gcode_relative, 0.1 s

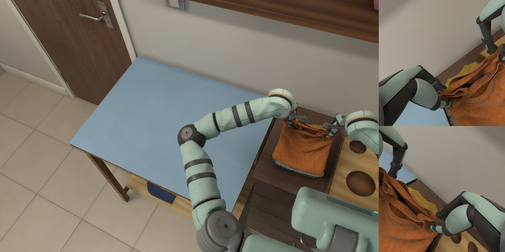R 584 10 191, -11 21 -97, 99 3 -11, 2, tips 15 26 106, 20 40 105, 4 41 105. L 585 140 191, -11 -20 -97, -99 4 11, 3, tips 9 -26 106, 18 -39 105, 5 -43 107. Base. Camera -82 149 1125, 47 29 -83, 40 -91 -10

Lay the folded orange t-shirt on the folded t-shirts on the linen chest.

T1 G91 G1 X3.5 Y-0.3 Z-2.5 A-0.2 B0.7 C0.0 S0.0
T2 G91 G1 X2.9 Y0.4 Z-2.1 A-0.2 B0.4 C0.5 S0.0
